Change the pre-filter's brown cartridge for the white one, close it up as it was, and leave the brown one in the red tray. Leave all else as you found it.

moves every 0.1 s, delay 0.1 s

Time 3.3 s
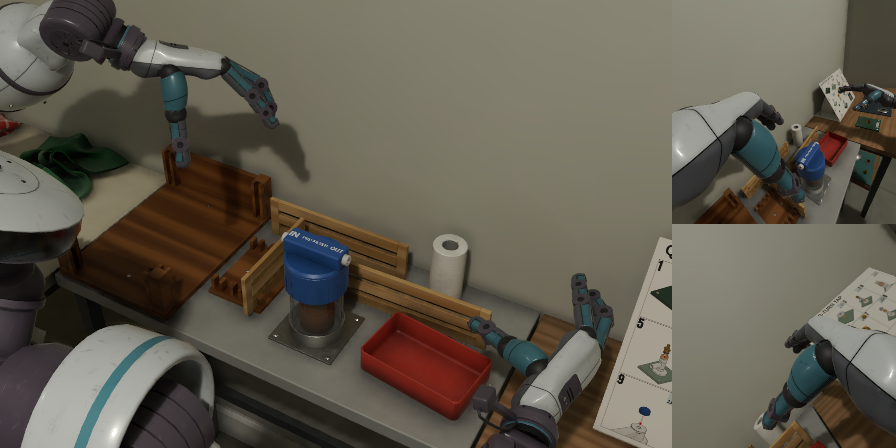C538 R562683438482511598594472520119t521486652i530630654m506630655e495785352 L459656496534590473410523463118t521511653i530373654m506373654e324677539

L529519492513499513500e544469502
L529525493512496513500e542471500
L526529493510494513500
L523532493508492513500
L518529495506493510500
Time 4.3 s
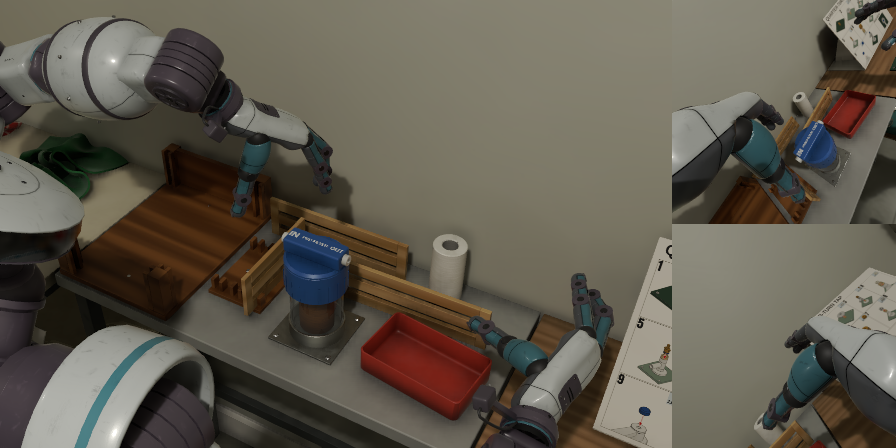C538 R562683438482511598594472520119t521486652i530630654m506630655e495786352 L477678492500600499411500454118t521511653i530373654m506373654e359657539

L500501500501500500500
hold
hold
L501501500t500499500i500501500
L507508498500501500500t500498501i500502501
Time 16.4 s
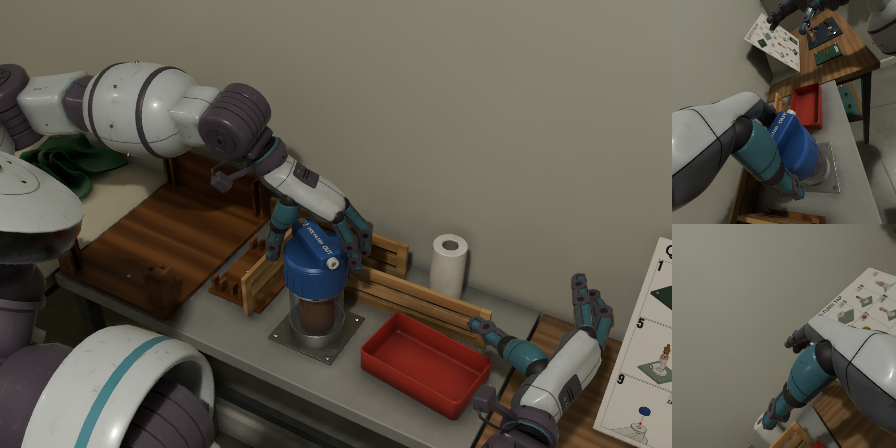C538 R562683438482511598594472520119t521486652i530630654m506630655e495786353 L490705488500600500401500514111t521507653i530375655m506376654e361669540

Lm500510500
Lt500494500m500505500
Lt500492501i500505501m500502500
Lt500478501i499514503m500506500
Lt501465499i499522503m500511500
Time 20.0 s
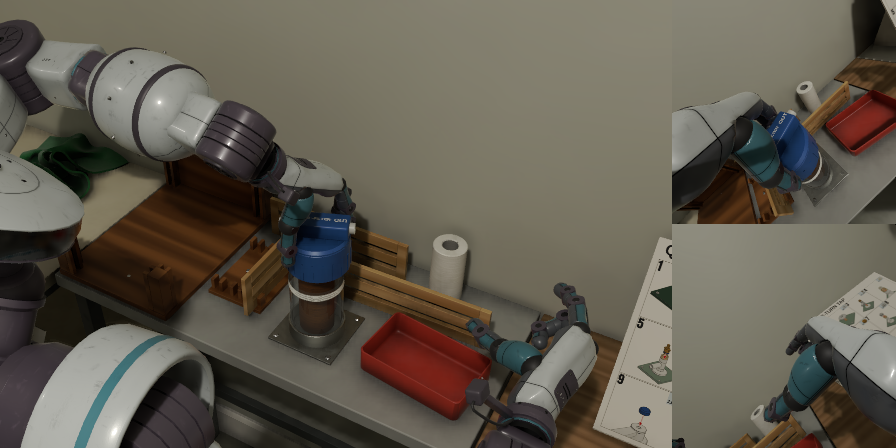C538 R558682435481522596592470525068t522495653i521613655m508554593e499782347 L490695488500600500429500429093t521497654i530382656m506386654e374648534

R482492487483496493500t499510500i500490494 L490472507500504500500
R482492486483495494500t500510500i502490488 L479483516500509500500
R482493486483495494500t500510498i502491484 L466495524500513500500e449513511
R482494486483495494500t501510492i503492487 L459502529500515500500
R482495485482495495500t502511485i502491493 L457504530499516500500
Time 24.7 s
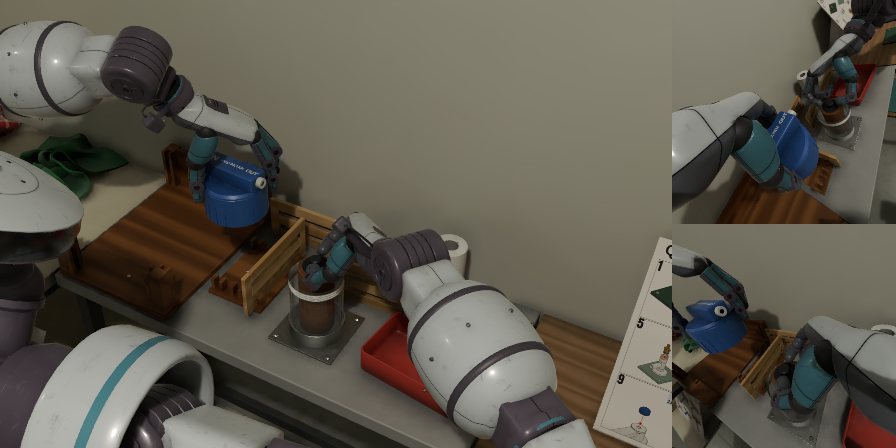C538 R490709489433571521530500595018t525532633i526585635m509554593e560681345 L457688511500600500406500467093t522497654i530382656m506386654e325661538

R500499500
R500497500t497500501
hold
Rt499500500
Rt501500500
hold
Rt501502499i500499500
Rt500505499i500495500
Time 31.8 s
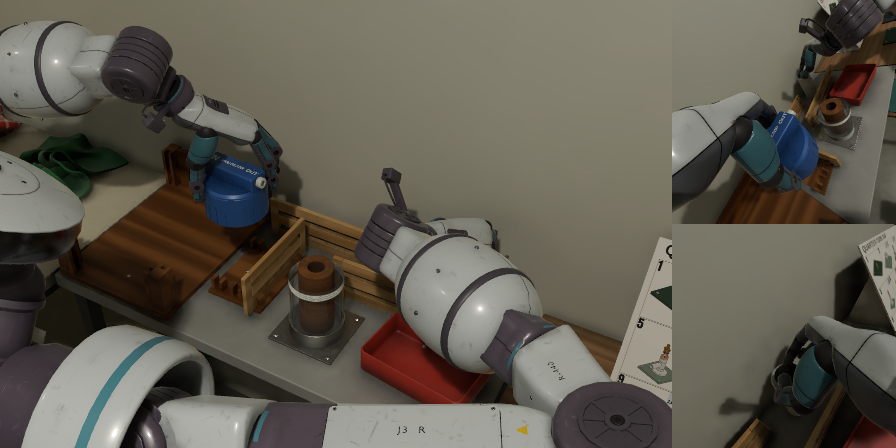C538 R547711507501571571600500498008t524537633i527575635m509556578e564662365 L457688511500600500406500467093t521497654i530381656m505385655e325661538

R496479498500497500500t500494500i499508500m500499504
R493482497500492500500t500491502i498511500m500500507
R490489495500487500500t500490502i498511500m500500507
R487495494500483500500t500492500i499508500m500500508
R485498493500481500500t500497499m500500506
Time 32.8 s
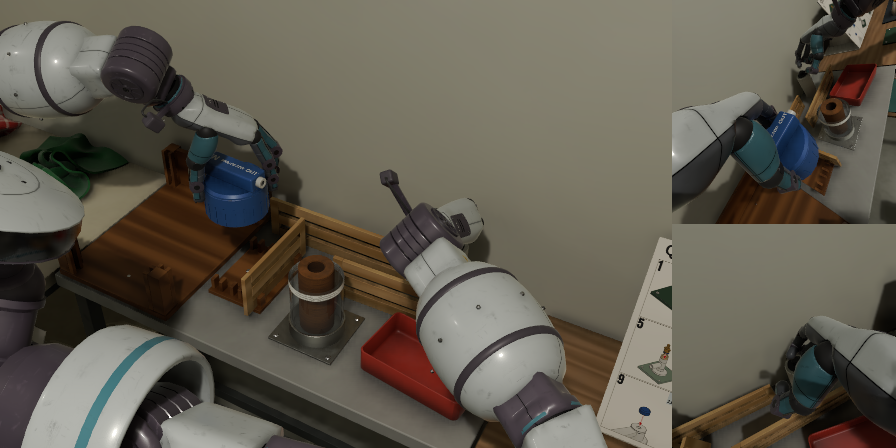C538 R533702501469571563589500545027t524525633i525591635m509554592e561679346 L457688511500600500406500467093t521497654i530381656m505385655e325661538

R485498494500481501500
R484498494500481501500
R484498494500481501500
R485498495500481501500
R485498495501481501500
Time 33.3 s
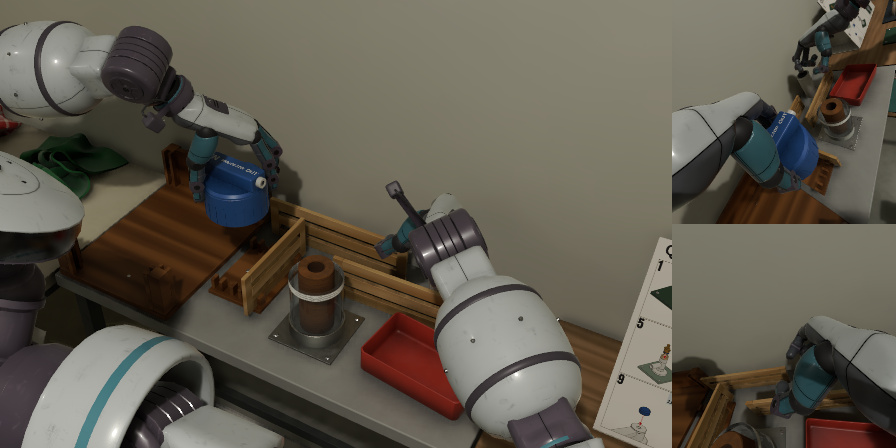C538 R524701498449571548569500573027t524525633i525591635m509554593e559686341 L457688511500600500406500467093t521497654i530381656m505385655e325661538

R484498495500481501500
R484498495500482501500
R483498495500482500500 Lt504462497i499516502
R479499493500483500500
R473500491500485501500
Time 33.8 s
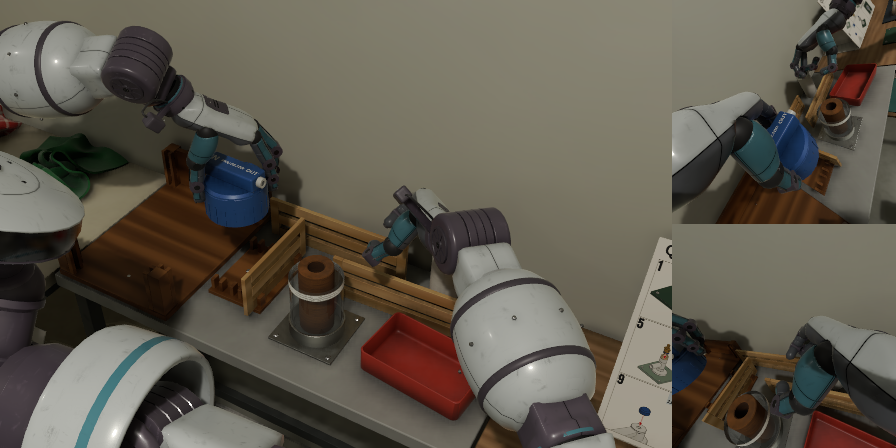C538 R514699494436571529541500591027t524525633i525591635m509554593e559685342 L457688511500600500406500467093t522497654i529381655m505385655e325661538

R468502488500491501500
R467503487500496501500
R473502489
R481502492e499501498
R490501496e500497498
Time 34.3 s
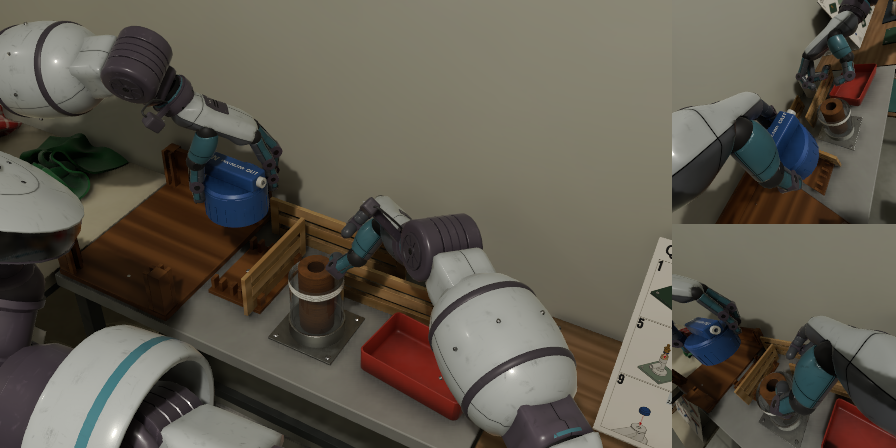C538 R498700488433571521530500595027t524525633i525591635m509554593e559685342 L457688511500600500406500467093t523497654i529381655m505385655e325661538

R495501498e500498498
Re500500499 Lt501462497
R499500499
hold
hold
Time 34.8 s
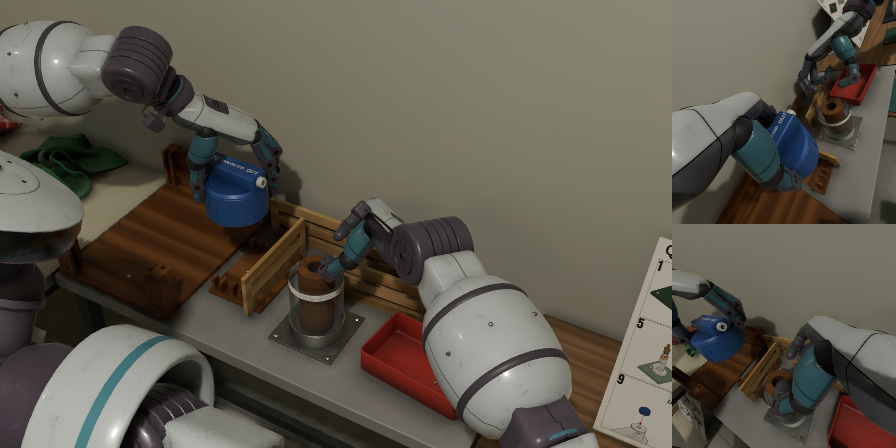C538 R496701487432571521530500595027t524525633i525591635m509554593e559685342 L457688511500600500406500467093t522497654i529381655m505385655e325661538

hold
Rt500499502i499502502
Rt501494510i498509511
Rt502481518i497523517
Rt499470517i498529514
Rt500470508i500523506
Rt497482500
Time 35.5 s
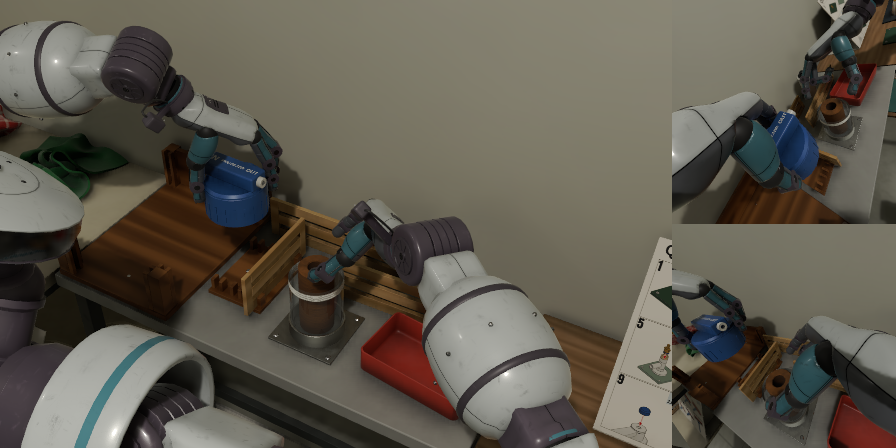C538 R496701487432571521530500596068t524499654i521621654m509554593e559685342 L457688511500600500406500467093t522497654i529381655m505385655e325661538

Rt497492498i500505499 Lt500462497m501513500
Rt498497499
hold
hold
R496505501t500508501i500497501
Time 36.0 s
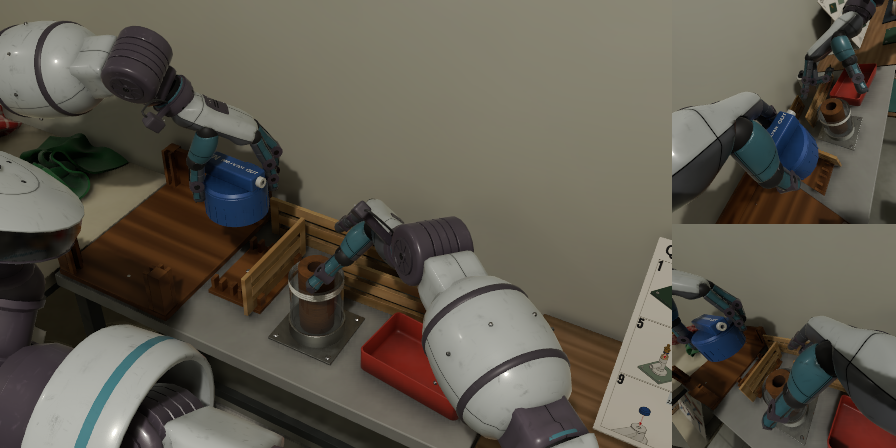C538 R496701487432571521530500596085t522486652i522629653m509554593e559685342 L457688511500600500406500467093t520497653i529381655m506385655e325661538

R492511501t500512502i500493502
R490514501t500513501i500490502
R491513501t500511500i500490501
R495511501t500510500i500491500
R498510500t499510500i499491500
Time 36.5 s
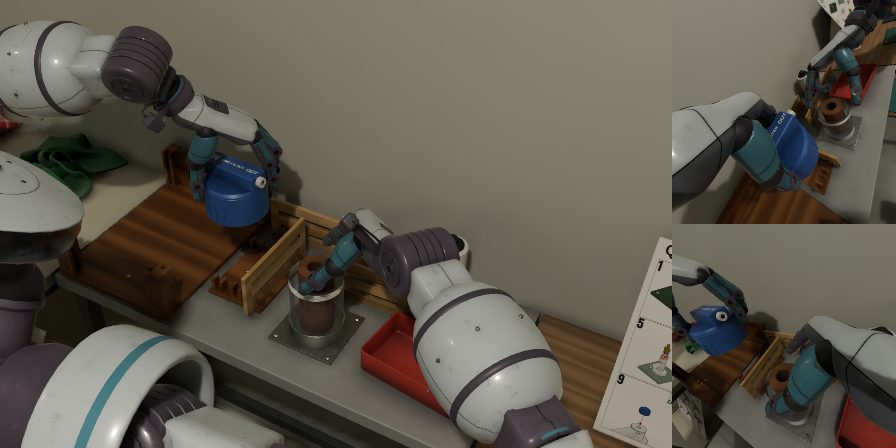C538 R492706488432571521530500596062t522503653i522616655m509554593e559684342 L457688511500600500406500467093t520497653i529381655m506385655e325661538

Rt499505500i499490500
R500502500t500499500i500497500
Rt501508500i501495500m500500499 Lt503462497i500516502
Rt500499500i500502500m500501500
Rt500502500i500499500
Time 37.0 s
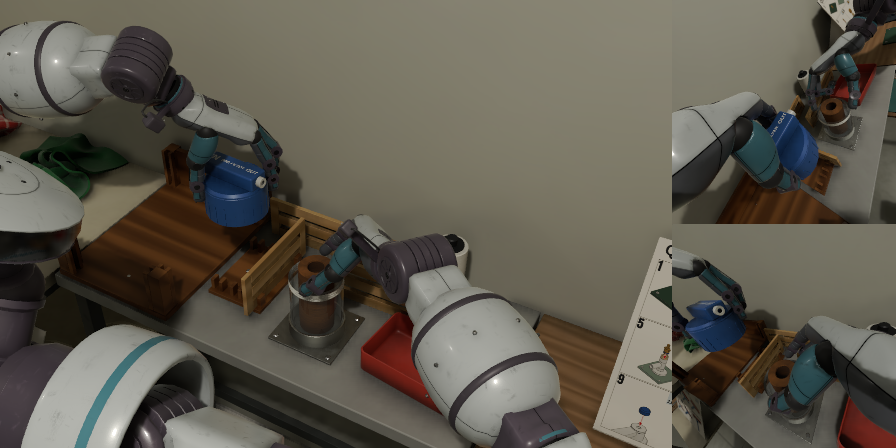C538 R492709488432571521530500596048t522512654i522606655m509554592e559684342 L457688511500600500406500467093t520497654i530381655m506385655e325661538

Rt500502500i500498500m499500500
Rt500500499i500502500m500499500
Rt500502500i500500499
Rt500505500i500496499
Rt500509500i500492499
Rt500511500i500490500
Rt499510500i500490501
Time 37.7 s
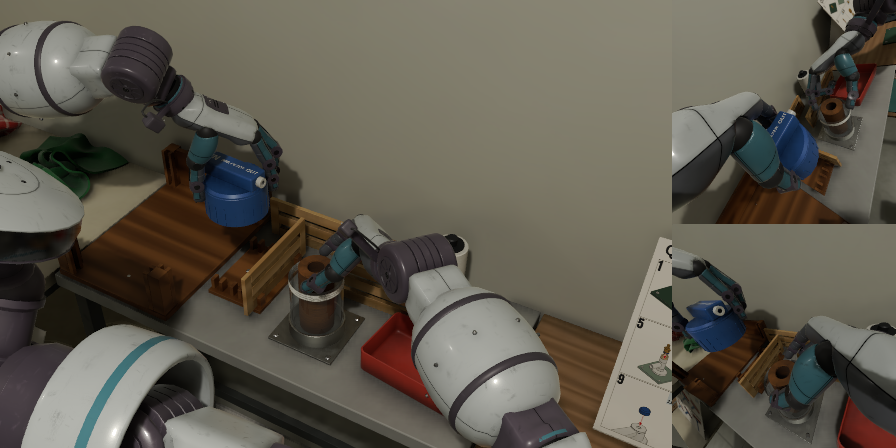C538 R492709488432571521530500596041t522517653i521602654m509554593e559684342 L457688511500600500406500467093t521497654i530381655m506385655e325661538

Rt500509500i501489501
Rt500499500i500499500
Rt501505499i501493499m500500498 Lt504462497
Rt501513497i502486497m500499496
Rt501518497i502483497
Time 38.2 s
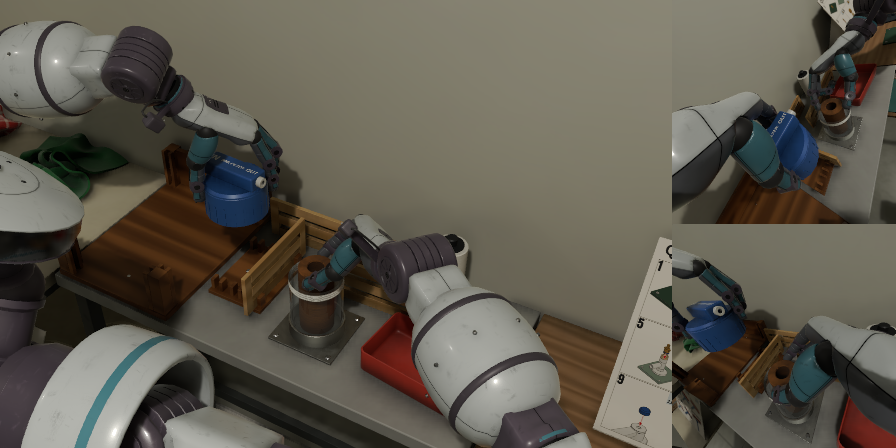C538 R492709488432571521530500596031t522523653i522595655m509554592e559684342 L457688511500600500406500467093t521497654i530381655m506385655e325661538

R500498500m500500496
R500491500t501520496i502481497m500500496
R500483500m500500496
R500474500m500500496
R500465499
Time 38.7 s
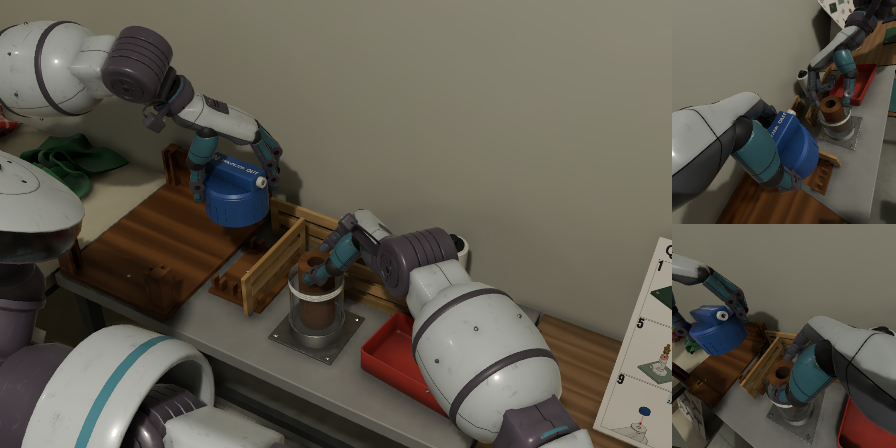C538 R492705488432571521530500595028t521525653i521593655m509553585e560683343 L457688511500600500406500467093t522497654i530381655m506385655e325661538

R500457500m500500496
R501454500
R504453498500501500500
R509458494500504500500m500502498
R524473485500510500500
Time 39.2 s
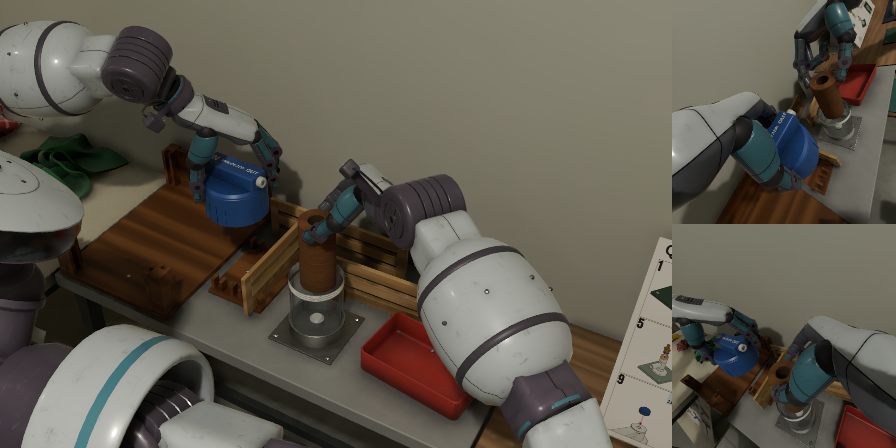C538 R493682487433571522530500595028t521525653i521593655m509553580e561677346 L457688511500600500406500467093t522497654i530381655m506385655e325661538

R538489476500515500500
R545498472500518500500
R545500472500518500500
R544500473500518500500e485541480
R542502473499518499500e485535481
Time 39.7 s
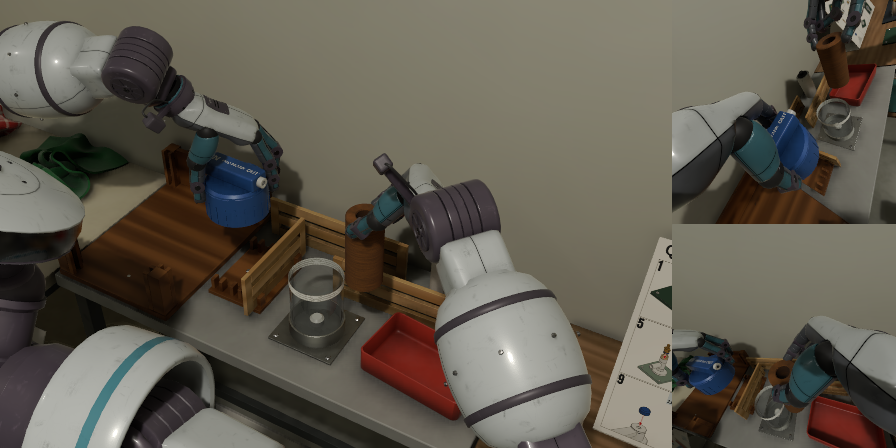C538 R512675476441570539555500584029t521525653i521593655m509555579e556697336 L457688511500600500406500467093t522497654i530381655m506385655e325661538

R537513476499516499500e483533482
R529526482499512499500
R517537490499507499500
R506542497
R500536500
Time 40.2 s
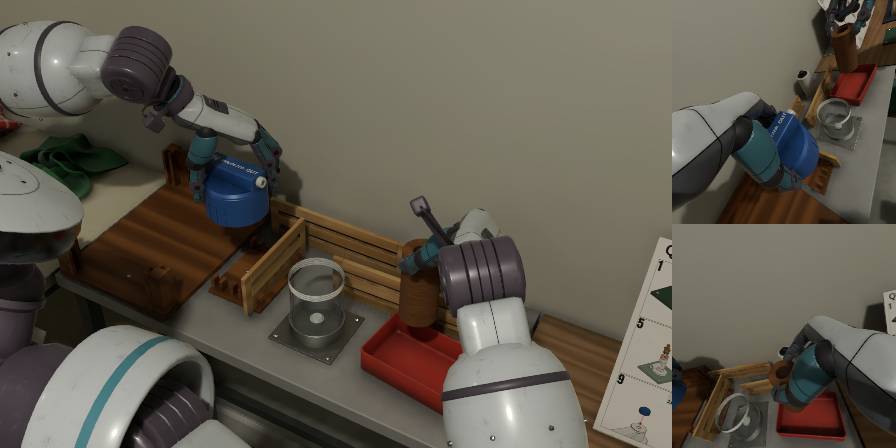C538 R530685465452570553574500567029t521525653i521593655m509555579e546716326 L457688511500600500406500467093t522497654i530381655m506385655e325661538

R499525500
R499513500
R499505500500500500500
R500500500
hold
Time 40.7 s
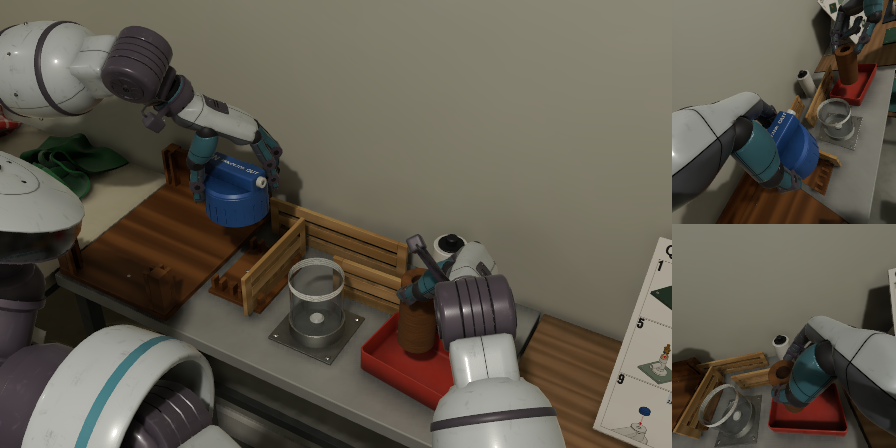C538 R530696465453571553574500567029t521525653i521593655m509555579e541723322 L457688511500600500406500467093t522497654i530381655m506385655e325661538

R500500500
R500507500
R500515500
R499522499
R499524499
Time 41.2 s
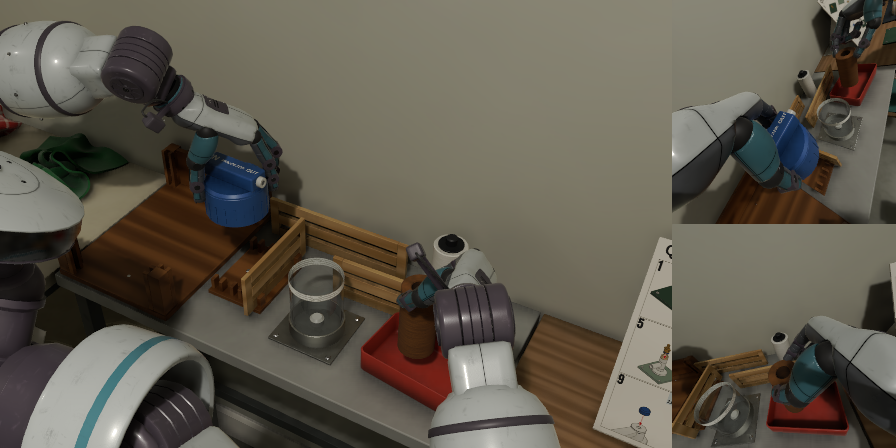C538 R530701466453571553574500567029t521525653i521593655m509555579e539725321 L457688511500600500406500467093t522497654i530381655m506385655e325661538

R500521499
R499516500
R500512500
R500509500
R500505500e498499496
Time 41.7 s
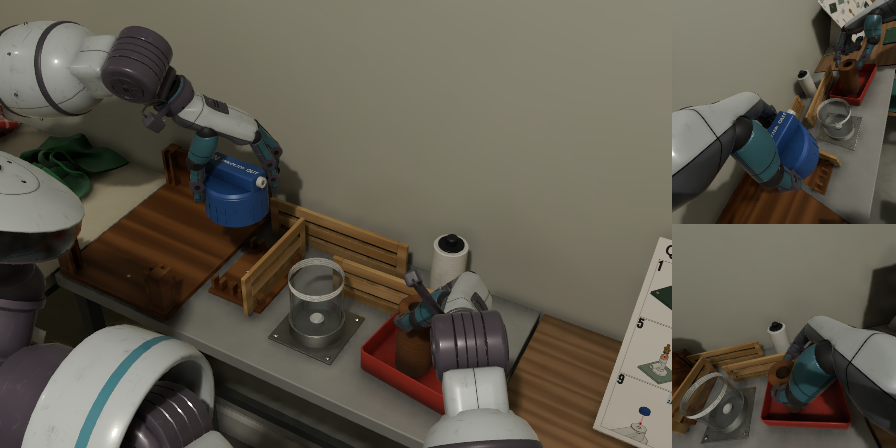C538 R530711465453571553574500567029t521525653i521593655m509555579e534730318 L457688511500600500406500467093t522497654i530381655m506385655e325661538

hold
hold
R500500500500499500500t502514498i502485498
Rt501505499i501495499
Rt500499500i500501500
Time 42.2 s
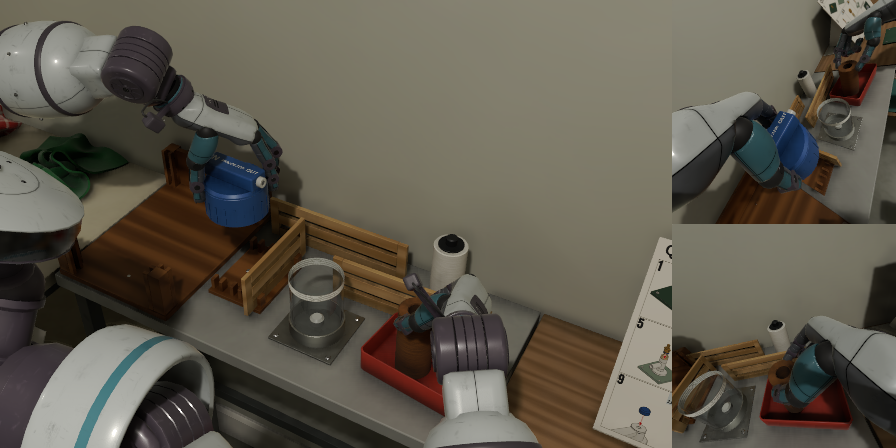C538 R530712465452571552574500568030t522524653i521594655m509555579e534730317 L457688511500600500406500467093t522497654i530381655m506385655e325661538

R500500499500501500500
hold
R500498500t500499500i500501500
R500488500t500497500i500503500
R500478500t500492500i500507500m500499504
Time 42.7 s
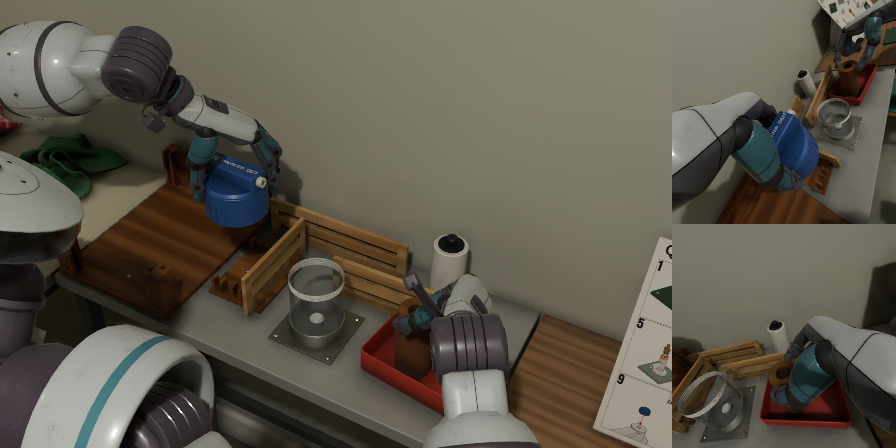C538 R530711465453571553574500567033t521522653i521596655m509555579e534730317 L457688511500600500406500467093t522497654i530381655m506385655e325661538

R501473503500503500500t500490500i500508500m500499508
R503474506500506500500t500493500i500504500m500498509 Lt501462497m500514499
R506485511500511500500m500500508
R509496516500516500500m500501506
R509500518500519500500m500501504
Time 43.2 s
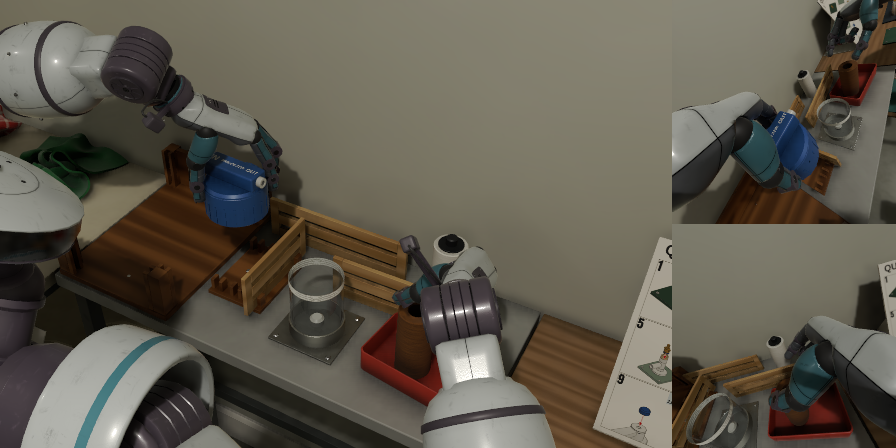C538 R533700469460571558582500557045t521513653i521603655m509554590e541722322 L457688511500600500406500467093t521497654i530381655m506385655e325661538

R509500519500519500500
R511501520500519499500
R512501521500520499500
R510501520500520500500
R507501519500519500500
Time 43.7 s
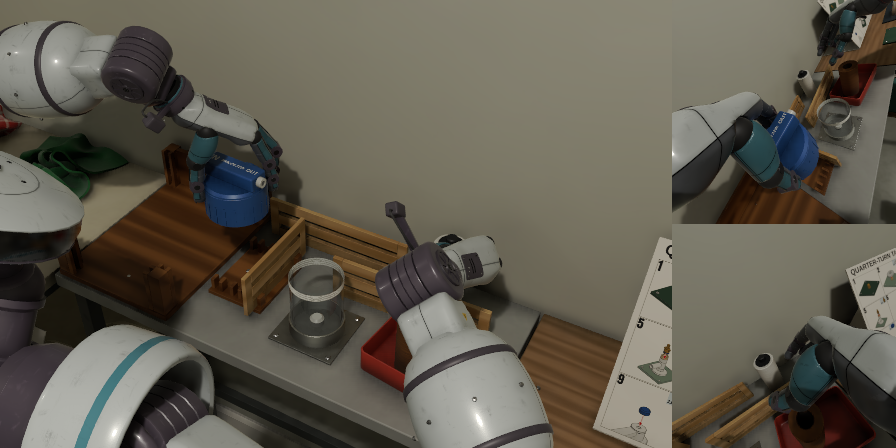C538 R539700480482570569597500525046t521512653i521603655m509554593e551706331 L457688511500600500406500467093t521497654i530381655m506385655e325661538

R507502518499519499500
R507502518499517499500
R508503517500511499500
R508505514
R506504509499501500500
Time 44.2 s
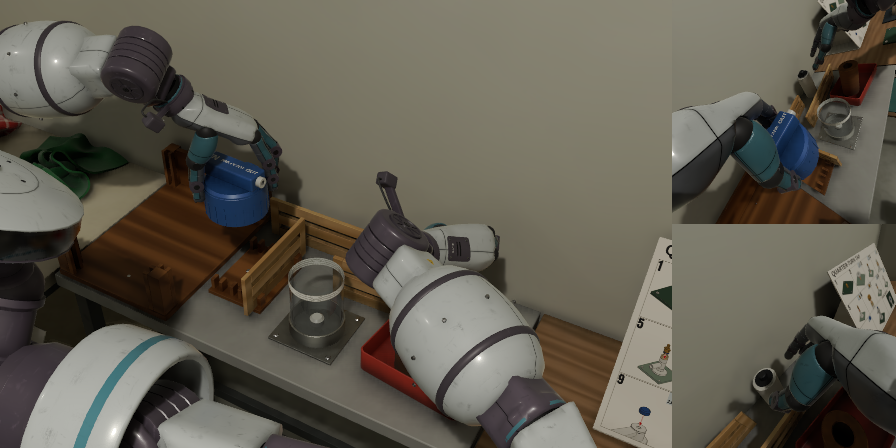C538 R544701490502570571600500498046t521512653i521603655m509554593e561678346 L457688511500600500406500467093t521497654i530381655m506385655e325661538

R503501504499501500500
R501500502
hold
hold
R501500500
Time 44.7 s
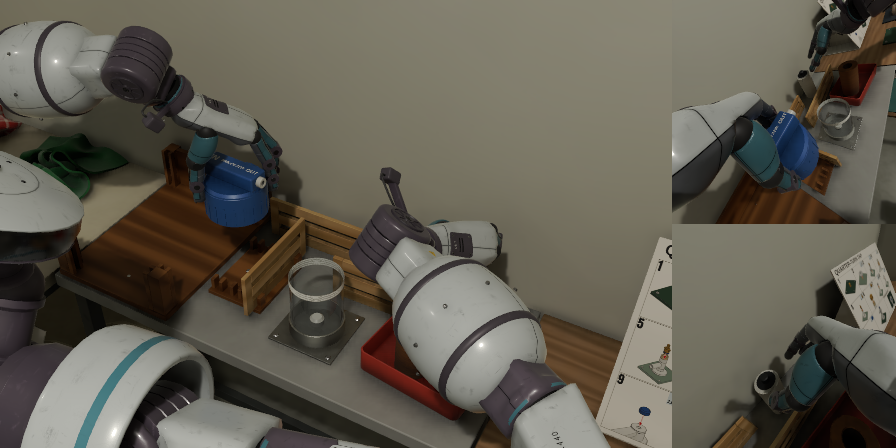C538 R546702492502571571600500497046t521512653i521603655m509554593e562673350 L457688511500600500406500467093t521497654i530381655m506385655e325661538

hold
hold
R500506509t500499500i500502500
R501511518
R501515523
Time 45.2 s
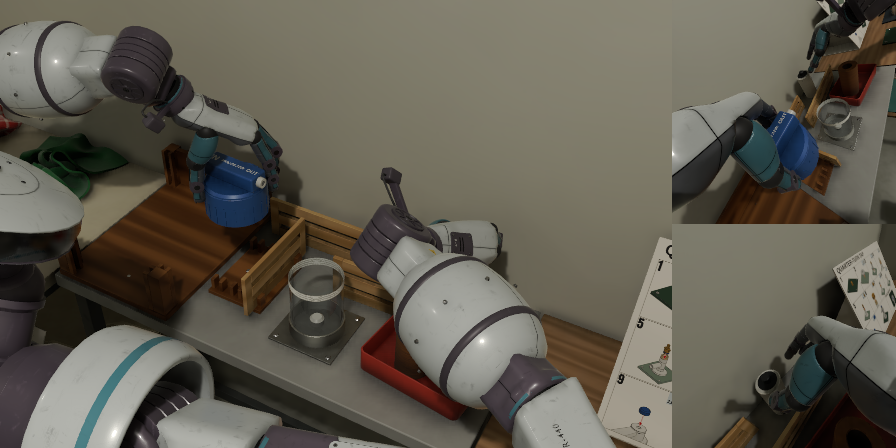C538 R546703495502571571600500497047t521512653i521604655m509554593e562672351 L457688511500600500406500467093t521497654i530381655m506385655e325661538

R501516523e503478525
R501515519e503486521
R501513513e502491515
R500510506
R500505502
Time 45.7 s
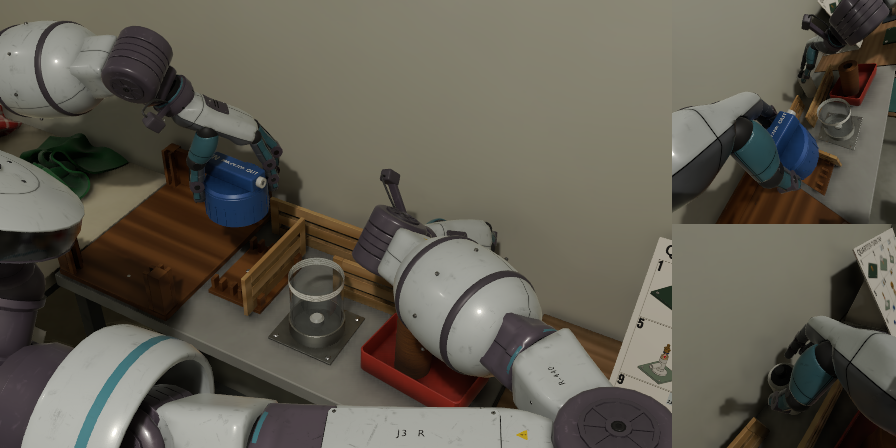C538 R546711505502571570600500497047t521512653i521605655m509554593e563661363 L457688511500600500406500467093t521497654i530381655m506385655e325661538

R500502500
R500501499
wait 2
Rt500502500i500499500 Lt503462497
Rt500506500i500495500
Rt500509500i500492500
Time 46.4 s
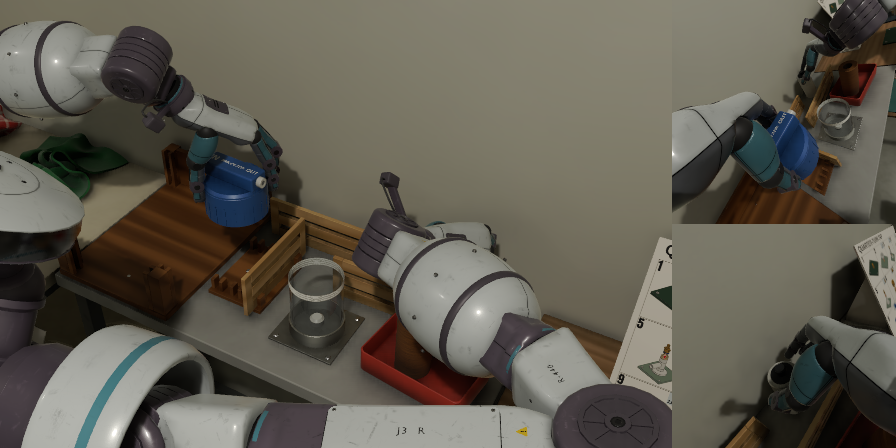C538 R546712505502571571600500497047t521512653i521605655m509554593e563661364 L457688511500600500406500467093t521497654i530381655m506385655e325661538

Rt500511500i500490500
Rt500511500i501490500
Rt500510500i501489500
Rt500501499i500496499
Rt501508498i501489498m500500497
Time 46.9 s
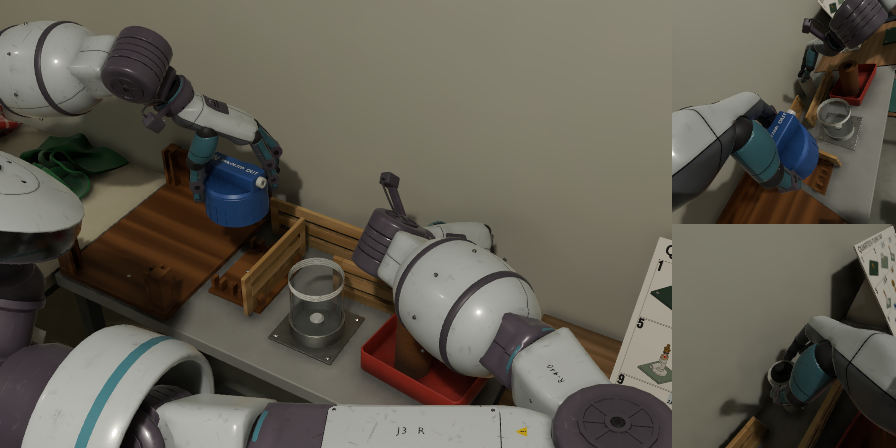C538 R546712505502571571600500497031t521523654i522594655m509554593e563661364 L457688511500600500406500467093t522497654i530381655m506385655e325661538

Rt501516497i502483497m500499496
Rt501518497i502484497m500500496
R500498500t502520497i503481497m500500496
R500491500m500500496
R500482500m500500496
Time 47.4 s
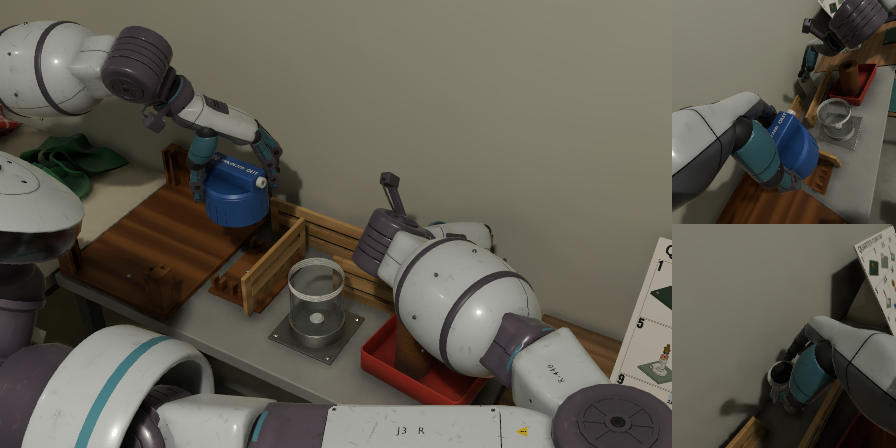C538 R546712505502571570600500497030t521523653i522592654m509554588e563661364 L457688511500600500406500467093t522497654i530381655m506385655e325661538

R500470500m500500496
R500461500
R500455500i502481496m500500496
R499453500
R498451499500499500500
